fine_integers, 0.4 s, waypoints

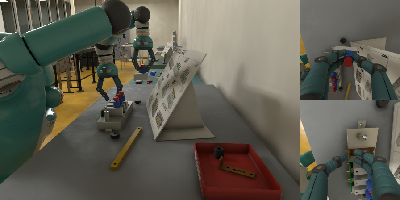R 365 126 64, 8 -2 -100, 95 -30 8, 17, tips 0 -18 145, 12 17 147, -12 17 147. L 526 201 169, 1 0 -100, 95 -30 1, 13, tips 0 15 145, 12 -15 147, -12 -16 147. Base. Camera 321 -855 317, 21 94 -27, 98 -22 -2
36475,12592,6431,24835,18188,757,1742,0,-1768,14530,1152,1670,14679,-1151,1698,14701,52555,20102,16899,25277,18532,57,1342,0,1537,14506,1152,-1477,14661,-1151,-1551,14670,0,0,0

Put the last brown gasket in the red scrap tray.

36477,12591,4917,24836,18174,785,1744,0,-1722,14524,1152,1646,14606,-1152,1687,14705,52511,20093,16979,25277,18534,54,0,0,376,13988,1152,-381,14261,-1151,-547,14328,-3,-3,0
